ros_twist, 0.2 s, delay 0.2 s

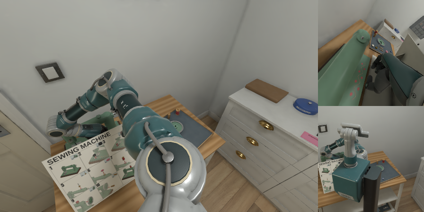R 460 -442 129, -3 -6 -100, -78 -62 6, 12, tips 17 27 107, 17 66 108, 7 43 74, -10 40 66, -22 39 60. Base. Head -80 43. Camera 70 -86 752, 12 -72 -68, -99 -17 0

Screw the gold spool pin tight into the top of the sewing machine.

twist: {linear: {x: 0.000, y: 0.000, z: 0.000}, angular: {x: 0.00, y: 0.00, z: 0.00}}
gripper: {position: 0.012}
thumb: {thumb_x: 0.000, thumb_y: 0.000, thumb_z: 0.000}
index: {index_x: 0.000, index_y: 0.000, index_z: 0.000}
middle: {middle_x: 0.000, middle_y: 0.000, middle_z: 0.000}
ring: {ring_x: 0.000, ring_y: 0.000, ring_z: 0.000}
little: {little_x: 0.000, little_y: 0.000, little_z: 0.000}
cmd_vel: {linear: {x: -0.204, y: -0.208}, angular: {z: -0.03}}
head: {pan: 0.00, tilt: 0.00}
